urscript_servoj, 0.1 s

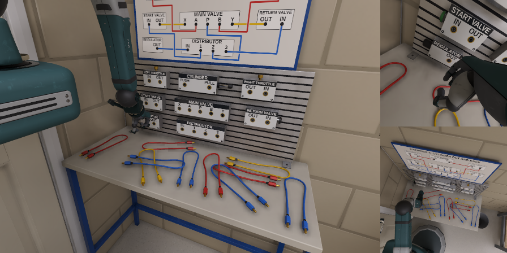R joints -17 68 104 -32 24, 573 187 81, 2 26 -97, 100 -2 1, 12, tips 17 28 107, 18 66 108, 6 44 74. Torso joints 787. Camera -62 -390 466, 82 42 -39, 46 -89 2
servoj([-0.2997, 1.1891, 1.8163, -0.5664, 0.4103])
rq_move(223)
set_thumb([0.017, 0.028, 0.107])
set_index([0.018, 0.066, 0.108])
set_middle([0.006, 0.044, 0.074])
set_torso([0.787])

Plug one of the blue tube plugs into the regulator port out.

servoj([-0.2750, 1.2606, 1.7827, -0.6038, 0.4671])
rq_move(221)
set_thumb([0.017, 0.027, 0.106])
set_middle([0.007, 0.044, 0.075])
